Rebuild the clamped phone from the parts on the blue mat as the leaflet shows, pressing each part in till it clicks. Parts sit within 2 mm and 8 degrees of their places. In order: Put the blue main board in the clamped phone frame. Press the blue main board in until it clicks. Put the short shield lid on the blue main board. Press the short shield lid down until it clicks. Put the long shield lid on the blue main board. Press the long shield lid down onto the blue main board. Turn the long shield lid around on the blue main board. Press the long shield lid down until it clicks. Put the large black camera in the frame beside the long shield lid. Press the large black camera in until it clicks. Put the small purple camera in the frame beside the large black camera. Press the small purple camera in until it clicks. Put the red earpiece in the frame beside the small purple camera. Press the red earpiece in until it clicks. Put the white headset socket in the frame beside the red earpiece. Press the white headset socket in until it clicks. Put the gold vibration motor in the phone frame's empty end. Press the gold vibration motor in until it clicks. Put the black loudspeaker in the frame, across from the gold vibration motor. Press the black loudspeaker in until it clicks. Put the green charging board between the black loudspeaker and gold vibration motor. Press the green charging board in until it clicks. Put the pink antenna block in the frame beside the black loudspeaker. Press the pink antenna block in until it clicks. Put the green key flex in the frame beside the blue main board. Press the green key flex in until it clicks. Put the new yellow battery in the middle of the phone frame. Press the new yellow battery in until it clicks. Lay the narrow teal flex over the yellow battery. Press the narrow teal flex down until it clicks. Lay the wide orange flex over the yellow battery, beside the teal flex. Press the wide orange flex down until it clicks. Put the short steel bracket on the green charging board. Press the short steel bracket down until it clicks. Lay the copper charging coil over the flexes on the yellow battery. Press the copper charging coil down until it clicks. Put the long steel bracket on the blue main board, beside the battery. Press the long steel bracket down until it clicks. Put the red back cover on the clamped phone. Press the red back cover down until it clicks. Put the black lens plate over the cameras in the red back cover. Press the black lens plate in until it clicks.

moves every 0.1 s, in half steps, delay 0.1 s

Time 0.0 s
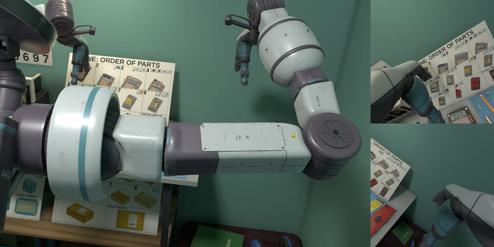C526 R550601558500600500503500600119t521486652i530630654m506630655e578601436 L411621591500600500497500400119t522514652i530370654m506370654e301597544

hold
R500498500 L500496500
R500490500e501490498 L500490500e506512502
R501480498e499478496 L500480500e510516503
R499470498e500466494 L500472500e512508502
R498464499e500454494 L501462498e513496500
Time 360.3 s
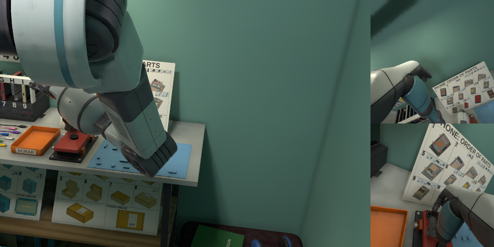C526 R410671581502600502549497587004t524540633i526576635m509554590e482632479 L411554591501600500497500400119t522514652i530370654m506370654e316555529

Ri500498500m500500496
Rt500504498m500500496
Rm500500496
hold
Rm500500497
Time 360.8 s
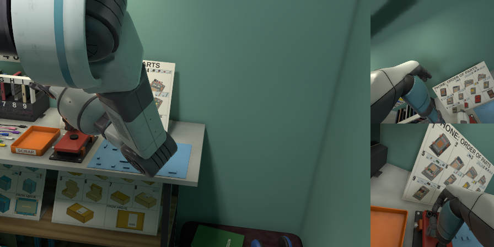C526 R410671581502600502549497587004t524541633i527576635m509554585e482632479 L411554591501600500497500400119t522514652i530370654m506370654e316555529

hold
R502500501498494499500m500501498
R502500501498486499500
R501500502500478500500
R501500502500472500500
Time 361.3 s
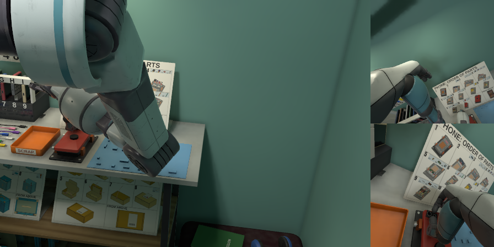C526 R410671581502600502542497591003t524541633i527574634m509555581e484632479 L411554591501600500497500400119t522514652i530370654m506370654e316555529

R501500502499472502500i500498500e539488501
R501500502499474502500
R503500503499482502500
Rt500504499i500499500
hold
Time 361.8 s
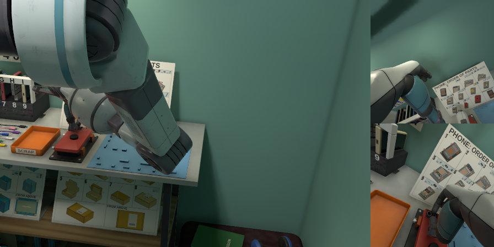C526 R410671581501600502522498597002t524541633i527572634m509555581e492629479 L411554591501600500497500400119t522514652i530370654m506370654e316555529

hold
Rt501504499i500499500
hold
hold
hold
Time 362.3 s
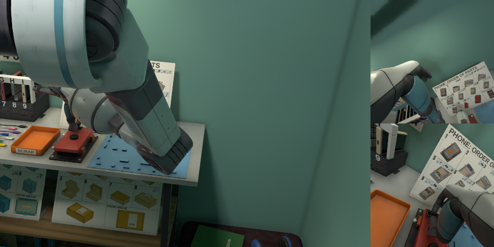C526 R410671581501600502522498597000t524542633i527571634m509555581e492629479 L411554591501600500497500400119t522514652i530370654m506370654e316555529

R501498502
R501494502t500500499i499504500m500499505
R501492502t500496500i499507501m500500507
R501492502t500495500i499507501m500500508
R502492501m500500507
R504490501500498500500m500500505
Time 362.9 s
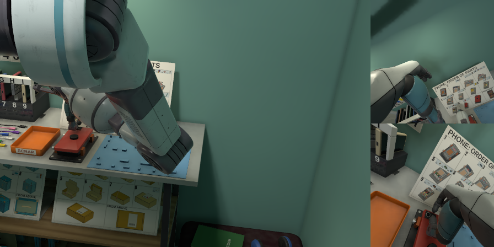C526 R410670581501600502522498597007t524539633i526578635m509555589e492629480 L411554591501600500497500400119t522514652i530370654m506370654e316555529

R506488500498498499500
R507490498496498501500
R504494499
hold
hold
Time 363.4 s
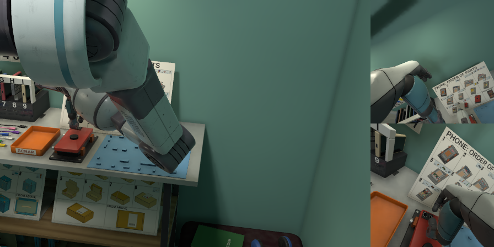C526 R412668581501600500521500598009t524537633i526579635m509555593e494628480 L411554591501600500497500400119t522514652i530370654m506370654e316555529

hold
hold
R497502489498500501500
R492504477
R491508474496500501500
R491510476496500501500
